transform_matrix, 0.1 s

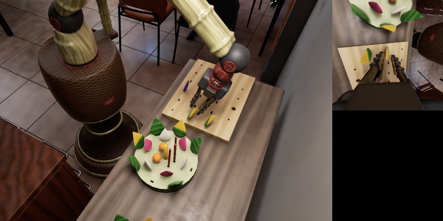R 593 183 936, -29 -10 -95, -89 -33 31, 23. Base. Camera 935 -266 1640, -46 39 -80, 66 75 -1
matrix: 0.349 -0.891 -0.289 0.593 -0.937 -0.334 -0.104 0.183 -0.004 0.307 -0.952 0.936; gripper: 0.023
base: 0.000 0.000 0.000

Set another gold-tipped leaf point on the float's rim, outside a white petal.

matrix: 0.350 -0.893 -0.283 0.584 -0.937 -0.332 -0.110 0.179 0.004 0.304 -0.953 0.905
